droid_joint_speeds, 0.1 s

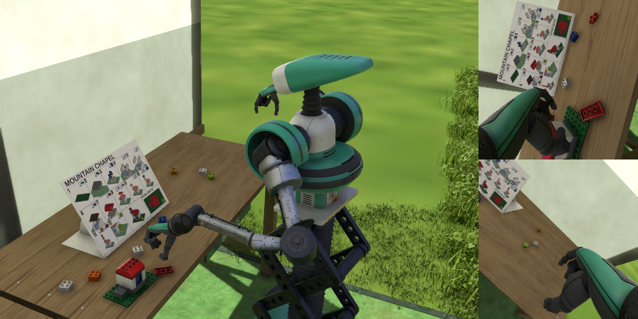R joints 23 60 13 117 75 -94 0, 440 -349 1093, 0 0 -100, 92 39 0, 49, tips 15 3 124, 15 91 125, 7 44 74, -10 40 66, -22 39 59. L joints -49 24 46 133 47 -49 -36, 284 489 867, 15 42 -89, -96 28 -3, 23, tips 16 -20 107, 17 -74 108, 6 -43 74, -10 -40 66, -22 -39 59. Torso joints 283. Base. Camera -656 1312 1798, 54 -72 -43, -79 -61 3

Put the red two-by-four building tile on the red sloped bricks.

[0.02, 0.00, -0.02, 0.00, 0.00, 0.00, 0.01, 0.49, 0.000, 0.000, 0.000, 0.000, 0.000, 0.000, 0.000, 0.000, 0.000, 0.000, 0.000, 0.000, 0.000, 0.000, 0.000, -0.56, -0.05, -0.65, -0.18, -0.06, 1.53, -1.16, 0.75, 0.000, 0.000, 0.000, 0.000, 0.000, 0.000, 0.000, 0.000, 0.000, 0.000, 0.000, 0.000, 0.000, 0.000, 0.000, 0.000, 0.000, 0.000, 0.00]
